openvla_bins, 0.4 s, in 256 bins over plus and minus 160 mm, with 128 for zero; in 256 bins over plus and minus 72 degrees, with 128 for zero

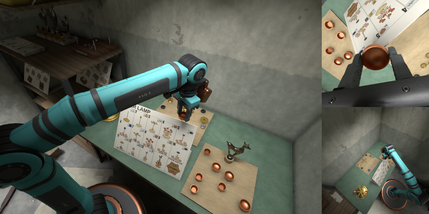R 99 35 680, -2 74 67, -52 -58 63, 45. Camera 805, 2 -74 -67

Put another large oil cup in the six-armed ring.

64 97 159 128 129 129 79
